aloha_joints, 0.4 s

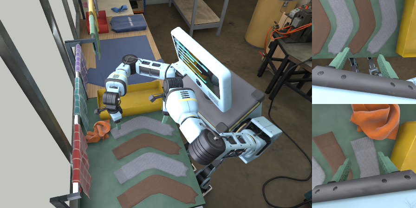R joints 116 60 -84 108 -91 93 -129, 493 -315 97, 1 0 -100, -4 -100 0, 72. L joints 148 -2 -81 105 -68 86 -104, 304 -108 263, 11 -9 -99, -56 -83 2, 75. Torso joints 367. Base. Camera 714 411 1086, -38 -55 -75, -83 55 2
[2.586, -0.039, -1.418, 1.841, -1.195, 1.505, -1.810, 0.68, 2.033, 1.039, -1.473, 1.885, -1.594, 1.620, -2.258, 0.65, 0.367, 0.000, 0.000, 0.000]

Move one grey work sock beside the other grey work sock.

[2.491, -0.078, -1.517, 1.688, -1.211, 1.520, -1.968, 0.68, 2.013, 1.034, -1.481, 1.872, -1.605, 1.602, -2.275, 0.57, 0.368, 0.000, 0.000, 0.000]
